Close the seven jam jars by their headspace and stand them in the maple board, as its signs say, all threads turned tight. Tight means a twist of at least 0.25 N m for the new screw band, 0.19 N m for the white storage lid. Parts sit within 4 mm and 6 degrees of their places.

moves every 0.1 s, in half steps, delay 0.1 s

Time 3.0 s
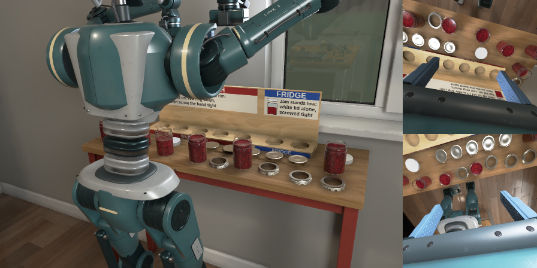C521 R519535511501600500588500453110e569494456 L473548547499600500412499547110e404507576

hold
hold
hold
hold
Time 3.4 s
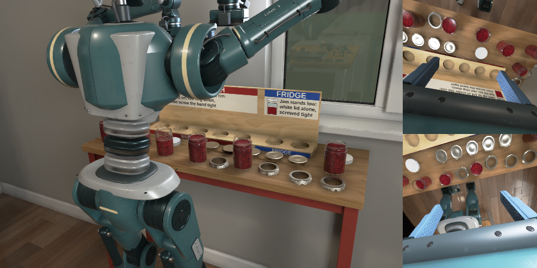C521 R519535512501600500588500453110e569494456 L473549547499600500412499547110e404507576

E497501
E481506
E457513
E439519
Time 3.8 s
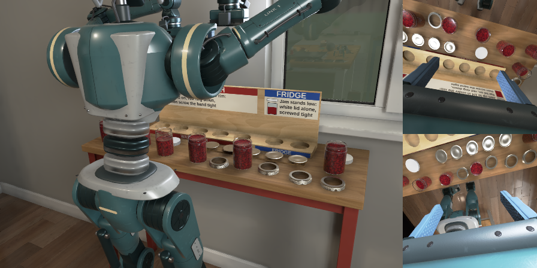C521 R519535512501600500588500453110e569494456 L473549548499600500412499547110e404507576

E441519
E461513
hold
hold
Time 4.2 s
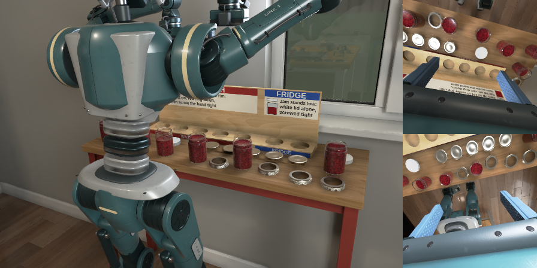C521 R519535512501600500588500453110e569494456 L473549548499600500412499547110e404507576

hold
hold
hold
hold
R512508505 L501494497495496503500
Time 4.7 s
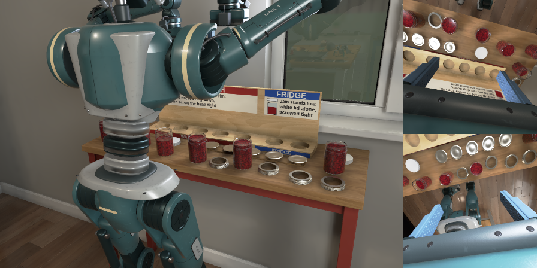C521 R519535512501600500588500453110e569494456 L473549548499600500412499547110e404507576

R526520511500502500474 L502492495488490504500
R551536519500506500500 L505508488475482509500
R570552526500508500500 L507530483465472514478
R584562530500510500500 L510548481454464515500
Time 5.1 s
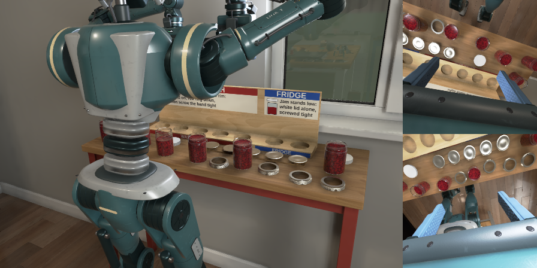C521 R527541515501600500587500451097e571498455 L474549546495599487407500538110e405508576

R590566534500510500500e517540484 L513554477448460514500
R590566534500510500500e514536488 L515556476447460510500
R590566534500510500500e512534493 L517554477446460506500
R592570528500510500500e511534494 L518552479445460502500
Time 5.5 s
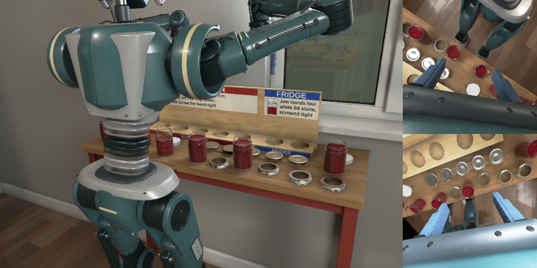C521 R547555522500600500583500445084e575507452 L477561541496586449400500508088e405521579

R593574521502510499500e510534493 L519552481444458498500
R590576511502510499500 L520550483446458492500
R589578505500510500500 L520550483449458489500
R588578503499510498500 L516550487453456484500
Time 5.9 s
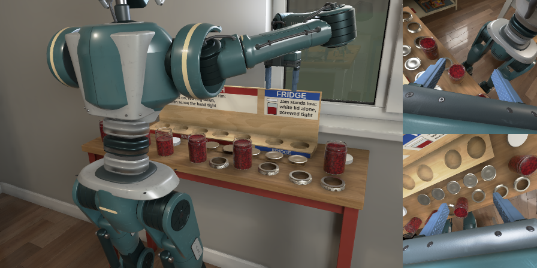C521 R567571526499600500579500438084e577514451 L481572536519558420403500477088e397539579

R587580502501510497500 L505548493458452481500
R587578502502510499500 L486548499467448481500
R588578499500510500500 L470546502476444485500
R585580494500510500500e500524518 L455542508485442490500e379512442
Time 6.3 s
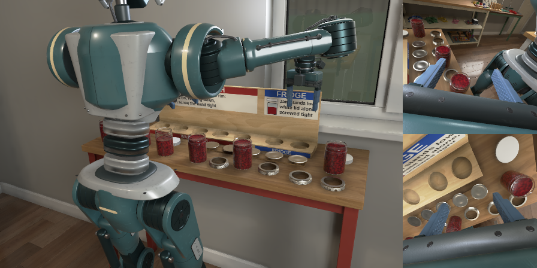C521 R589591527500600499574500432084e579523453 L480584535559527424421500438088e372558569

R584584487502510499500e501526515 L445538511494442492500
R578584477502510499500e501530511 L439536514497444495500
R571580467502510499500 L439534514498448496500
R551558473 L454528511499460498500
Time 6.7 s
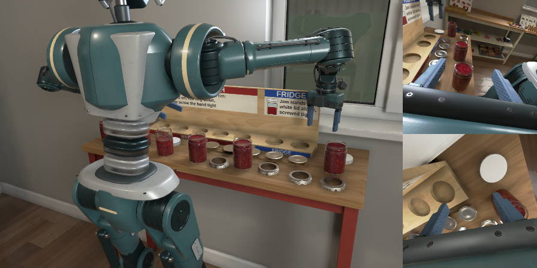C521 R604607523500600500569500428084e579528455 L468591537584522451450500413088e353556558

R530534484500504500500 L470518507499474498500
R520524491499504498500 L479512507499482498500
R519524490 L480512506500484500500
R519522490500502500500 L480512504500484500500
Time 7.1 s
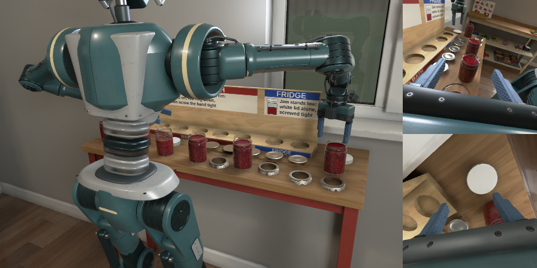C521 R611615519500600500567500425084e579532456 L462595539593521469468500405088e342553549

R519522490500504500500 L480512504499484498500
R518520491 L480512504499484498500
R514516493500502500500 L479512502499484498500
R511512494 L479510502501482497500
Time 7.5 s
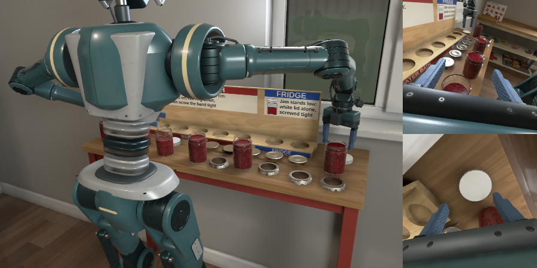C521 R615620517500600500565500424084e579535457 L457598540596520481481500402088e337554541

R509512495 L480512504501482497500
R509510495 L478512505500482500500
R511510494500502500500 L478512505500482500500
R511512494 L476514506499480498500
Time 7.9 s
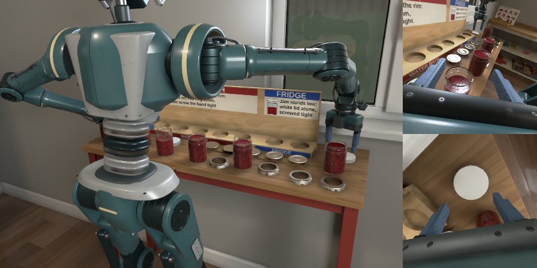C521 R617622516500600500565500424084e579536458 L452600541598519495495500400088e332557530

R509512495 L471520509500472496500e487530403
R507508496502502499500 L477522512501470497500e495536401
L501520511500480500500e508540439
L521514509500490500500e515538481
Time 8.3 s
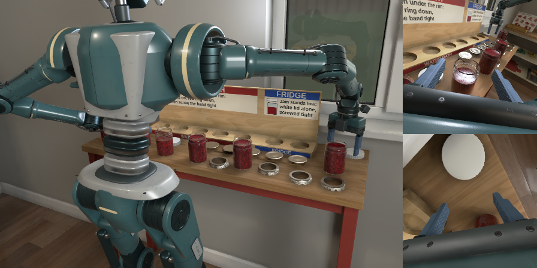C521 R619624514500600500564500423084e578538459 L448604543597518514515500401088e331565509

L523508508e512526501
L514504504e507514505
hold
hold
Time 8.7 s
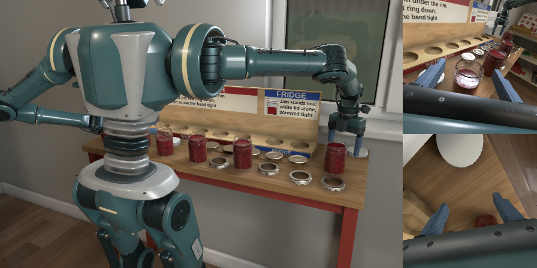C521 R619624515500600500564500423084e578538459 L451606545597517516516501401088e333568509

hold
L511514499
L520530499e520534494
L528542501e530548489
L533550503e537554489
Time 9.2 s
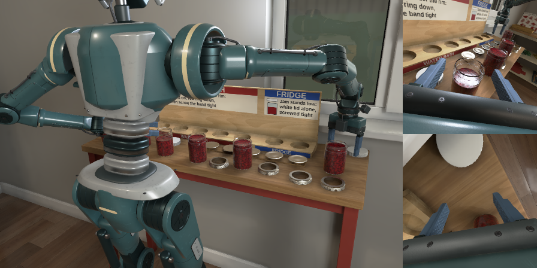C521 R619624515500600500564500423084e578538459 L453609544597517516516500401088e335572509

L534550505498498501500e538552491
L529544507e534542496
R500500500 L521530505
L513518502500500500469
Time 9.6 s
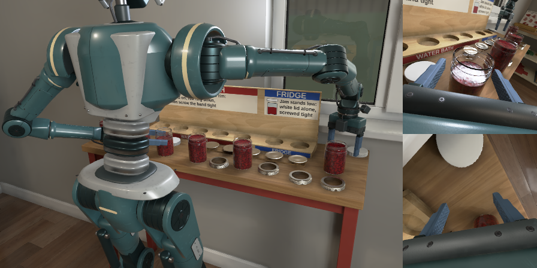C521 R619624515500600500564500423084e578538459 L461619545597517517517500401088e343583507

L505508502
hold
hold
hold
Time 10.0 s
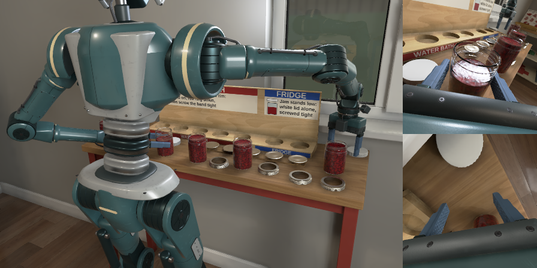C521 R619624515500600500564500423084e578538459 L462621545597517516517500401070e345585507

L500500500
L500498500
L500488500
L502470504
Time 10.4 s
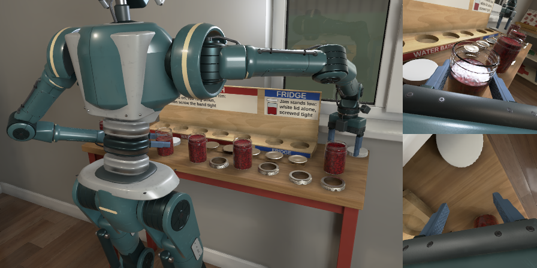C521 R619625515500600500564500423084e578538459 L462621545597518517517500401067e345585507

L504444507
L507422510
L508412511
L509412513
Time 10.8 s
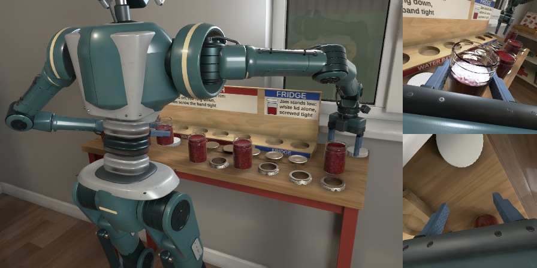C521 R619624515500600500564500423084e578538459 L463608547597518517517500401067e341579516

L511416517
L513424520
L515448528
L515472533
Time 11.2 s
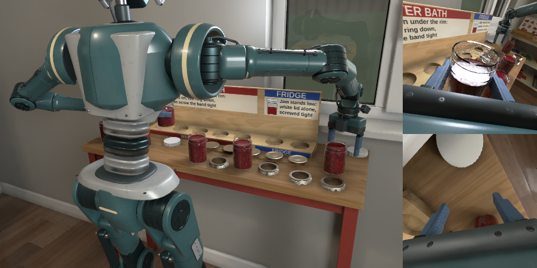C521 R619624515500600500564500423084e578538459 L466591551597518516517500401067e339567533

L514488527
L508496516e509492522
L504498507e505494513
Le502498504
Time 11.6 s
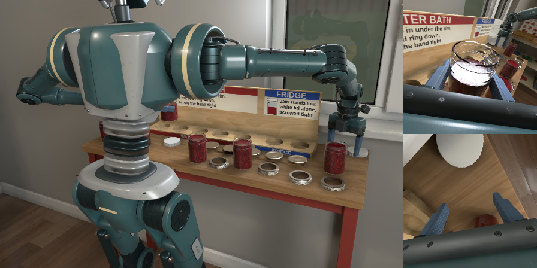C521 R619625515500600500564500423084e578538459 L468589556597518516517500401067e341563540

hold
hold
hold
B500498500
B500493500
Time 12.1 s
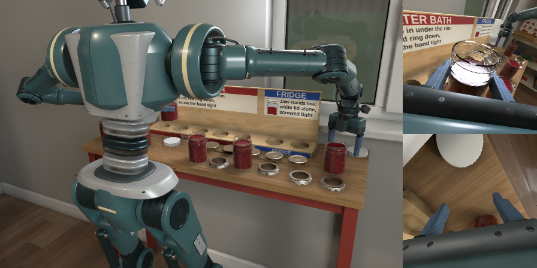C521 R619624515500600500564500423084e578538459 L468589556597518516517500401067e341563541

B500488500
B500484500
B500479500
B500475500
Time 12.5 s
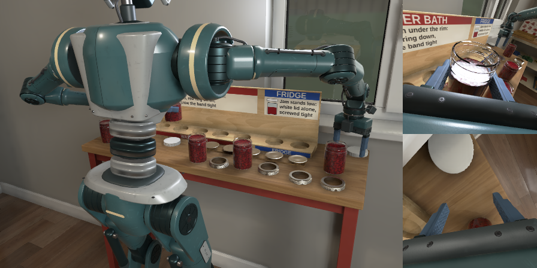C521 R624624512500600500564500423084e582538457 L473590554597518516517500401067e345563539

B500472500
B500469500
B500467500
B501465500
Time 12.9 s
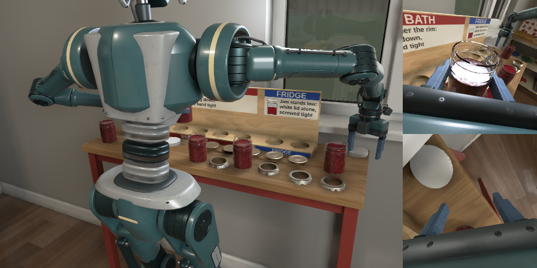C521 R635624506500600500564500423084e593538451 L484590548597518516517500401067e356563533

B501464500
B500463499
B500463499
B500464500
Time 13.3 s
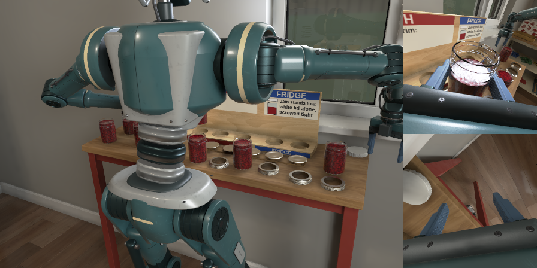C521 R650625498500600500563500423084e607538444 L499590541597518516516500401067e370563526

B501465500
B501467500
B500469500
B500472500
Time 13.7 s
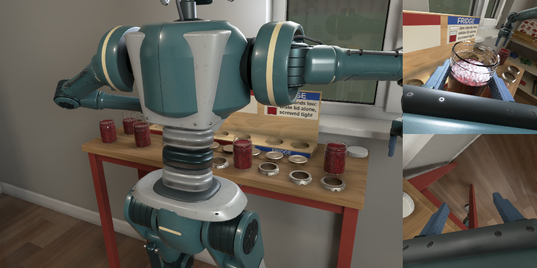C521 R663625492500600500563500423084e621538437 L512590534597518516516500401067e384563519

B500476500
B500480500
B500484500
B500489500
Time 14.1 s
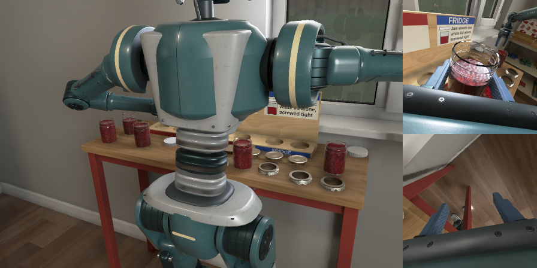C521 R672625487500600500563500423084e630538432 L521590529597518516516500401067e393563514

B500493500
hold
hold
hold
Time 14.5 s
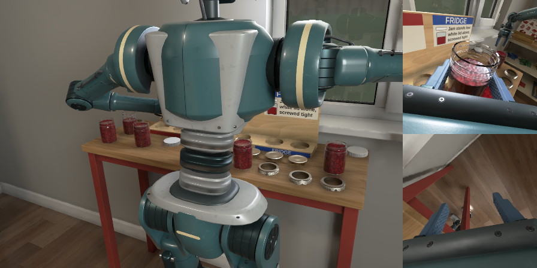C521 R674625486500600500563500423084e634538430 L524589528597518516516500401067e397563512

hold
hold
R491500509500498500500
R480500522500494500500
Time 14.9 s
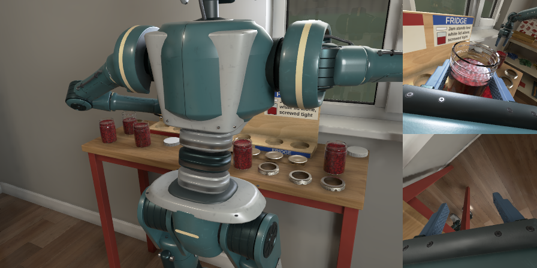C521 R674625486500600500564500423084e633538430 L523589528597518516516500401067e396563512

R463500545500488500500
R447500562500482500500
R434500576500478500500
R428500581500478500500
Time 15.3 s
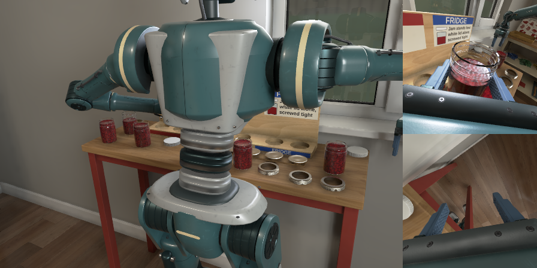C521 R665625496500600500571500430084e633538435 L523590528597518516516500401067e396563512

R427500584500478500500
R429500583500476500500
R431500579500478500500
R438500571500480500500e473498560
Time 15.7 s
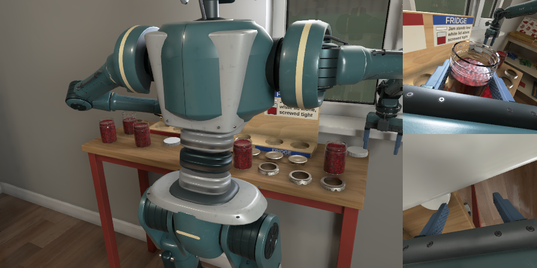C521 R647624517500600500584500445084e628539450 L523590528597518516516500401067e396563512

R454500554501486502500
R468498537501490502500
R480500522500494500500
R487500514500496500500
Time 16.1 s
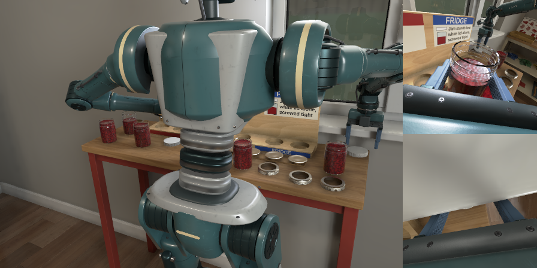C521 R639624525500600500588500452084e624539457 L523589528597518516516500401067e396563512

hold
hold
hold
R500514504
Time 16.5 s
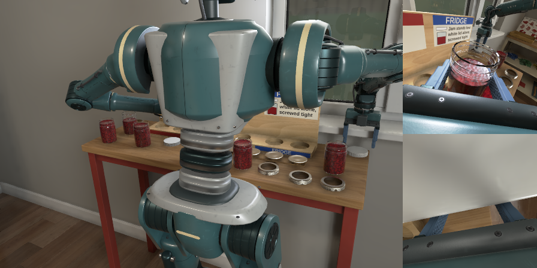C521 R638624527500600500588500453084e623539459 L523589528597518516516500401067e396563512

R501528511
R500534509
R502530504
R500522500
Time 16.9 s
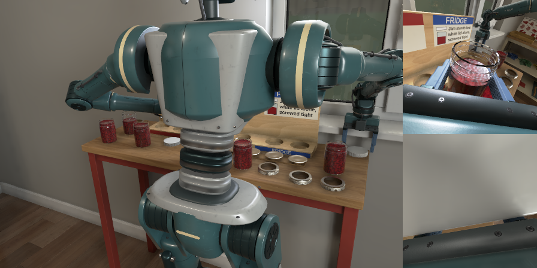C521 R638630528500600500588500453084e621543462 L523590528597518516516500401067e396563512

R502512499502500499477
hold
R499504498
hold
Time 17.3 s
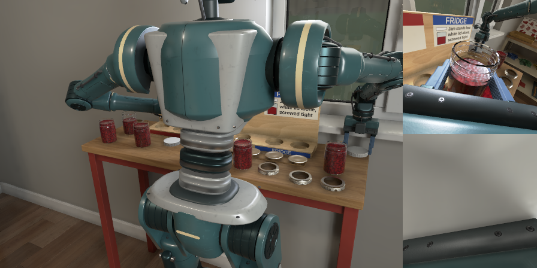C521 R638632528501600501588500453071e621545462 L523589528597517516516500401067e396563512

R499504498498500501500
R498500496
R496494493
R491482482
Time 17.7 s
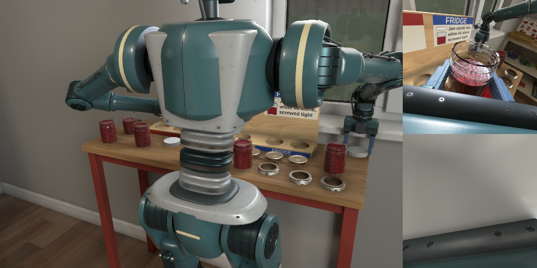C521 R638632528500600500588500453071e621544461 L523590528597518516516500401067e396563512

R485472472
R481466465
R482462466
R490450481
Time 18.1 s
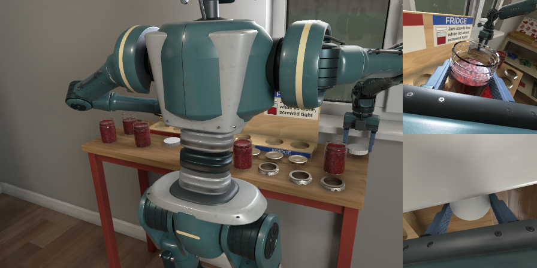C521 R635626522500600500588500453071e625539455 L523589528597517516516500401067e396563512

R495438496
R498432501
R500434500
R502446499
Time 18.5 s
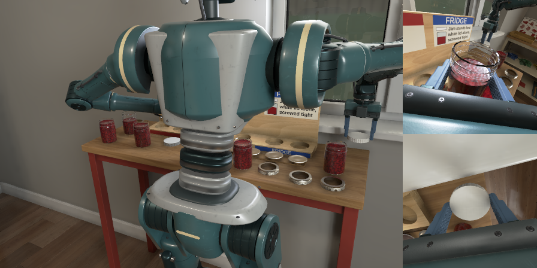C521 R634612520500600500588500453071e628532450 L523590528597518516516500401067e396563512

R499460498
R493478490e503480485
R488492477
R482500466
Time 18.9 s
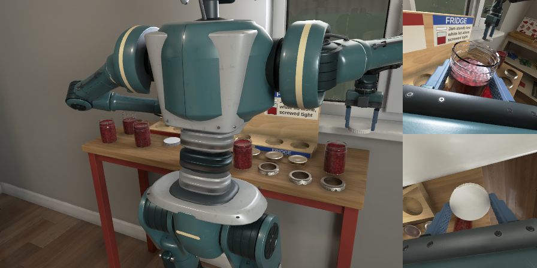C521 R633605519500600500588500453071e629527447 L523590528597518516516500401067e396563512

R481500465
R485500472
R491500482
hold
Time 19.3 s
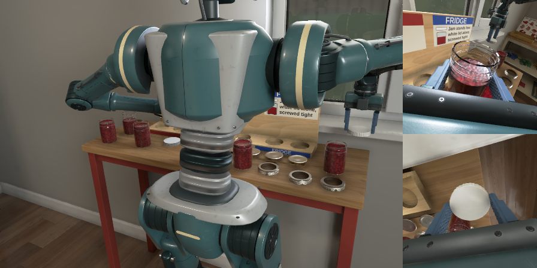C521 R630605512500600500588500453071e631526441 L523589528597518516516500401067e396563513

hold
hold
B500501500
B500505500
B500509500
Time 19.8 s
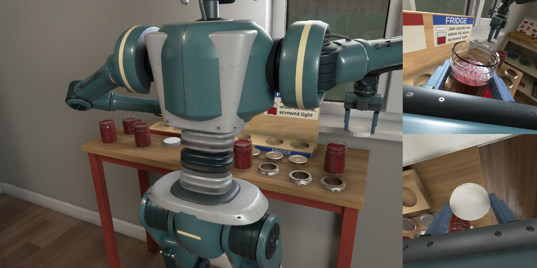C521 R629605512500600500588500453071e631526440 L523589528597518516516500401067e396563513

B500514500
B500519500
B500523500
B500526500
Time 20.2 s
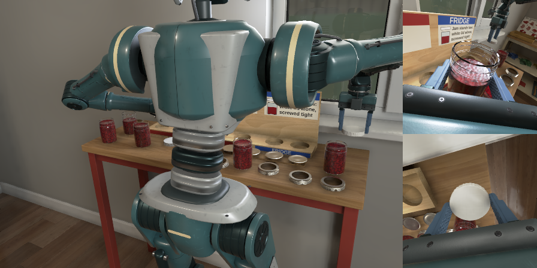C521 R624605514500600500588500453071e626526443 L518589530597518516516500401067e391563515

B499529500
B499532500
B500534500
B500536500
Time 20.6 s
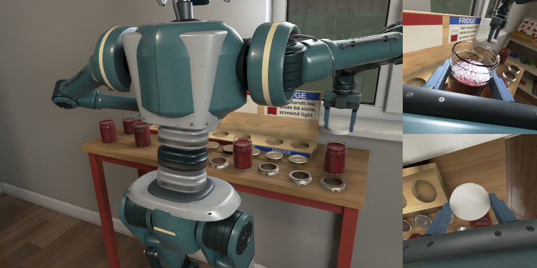C521 R613605520500600500588500453071e615526448 L507589536597518516516500401067e380563521

R500500500 B500537500
B500537500
B500537500
B499536500
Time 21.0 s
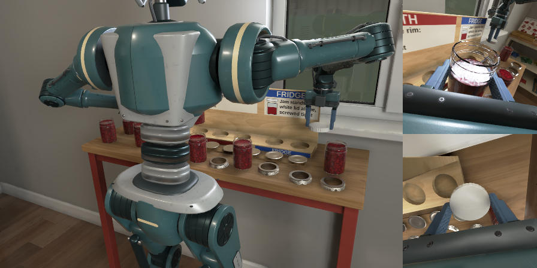C521 R597605528500600500588500453071e597526458 L491589545597518516516500401067e362563530

B499534500
B500531500
B500529500
B500526500
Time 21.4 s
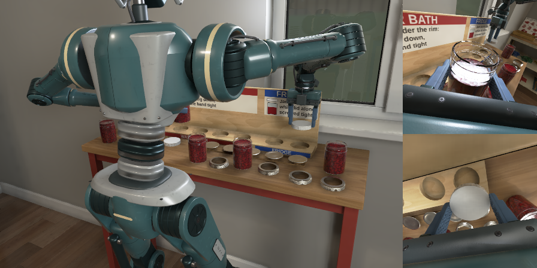C521 R585605534500600500588500453071e588526463 L479589551597517516516500401067e353563535

B500522499
B500518499
B500514500
B500509501
